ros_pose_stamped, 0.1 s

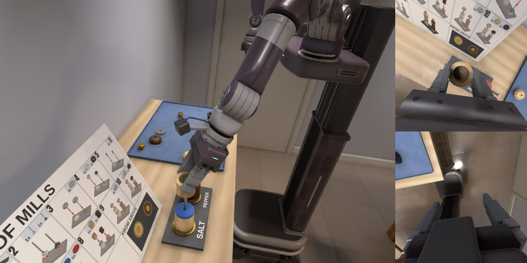R 266 -211 1064, 0 0 -100, 0 -100 0, 94. L 413 668 1027, 42 15 -90, 34 -94 0, 47. Base. Camera 347 1103 1431, 9 -85 -52, -98 -16 8
right_pose: {position: {x: 0.2657, y: -0.2112, z: 1.0638}, orientation: {x: -1.000, y: -0.001, z: 0.001, w: 0.002}}
right_gripper: {position: 0.0940}
left_pose: {position: {x: 0.4131, y: 0.6680, z: 1.0273}, orientation: {x: -0.959, y: -0.169, z: -0.225, w: 0.039}}
left_gripper: {position: 0.0467}
base: {forward: 0.0000, left: 0.0000, turn_left: 0.000}

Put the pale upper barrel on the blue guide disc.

right_pose: {position: {x: 0.2655, y: -0.2113, z: 1.0637}, orientation: {x: -1.000, y: -0.001, z: 0.001, w: 0.002}}
left_pose: {position: {x: 0.4091, y: 0.6666, z: 1.0086}, orientation: {x: -0.952, y: -0.168, z: -0.250, w: 0.045}}
left_gripper: {position: 0.0368}
